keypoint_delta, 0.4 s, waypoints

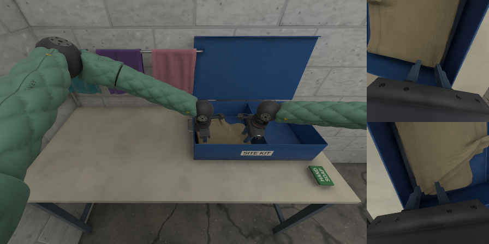R 320 611 532, -14 97 18, 3 -17 98, 36. L 108 611 533, 14 98 17, 3 17 -99, 36. Base. Head 0 43. Camera 738, 0 69 73, 100 0 0

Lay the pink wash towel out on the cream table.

R498403500 L498403500
